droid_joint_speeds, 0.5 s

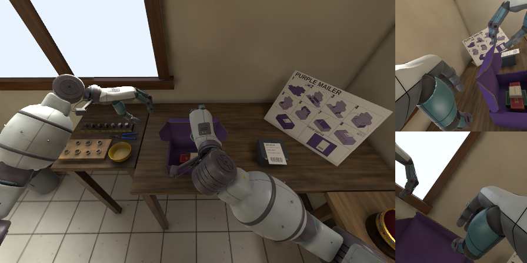R joints 30 27 -52 137 -33 -76 54, 561 -1 277, 69 3 -72, 72 7 69, 28, tips 22 33 153, 29 82 155, 6 81 154. L joints 36 43 -15 102 91 -68 -36, 651 226 242, 7 -39 -92, -49 79 -37, 50, tips 21 -23 153, 30 -93 155, 6 -93 154. Torso joints 550. Base. Head 0 49. Camera 130 1 728, 66 0 -75, 0 -100 0

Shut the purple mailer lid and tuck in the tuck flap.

[0.21, 0.13, 0.65, -0.18, 1.74, -0.02, -0.80, 0.57, 0.000, -0.010, 0.000, 0.001, 0.014, 0.000, 0.000, 0.015, 0.000, 0.01, -0.01, -0.01, 0.01, -0.01, 0.01, 0.02, 0.58, 0.000, 0.000, 0.000, 0.000, 0.000, 0.000, 0.000, 0.000, 0.000, -0.001, 0.000, 0.000, 0.000, 0.00, 0.00]
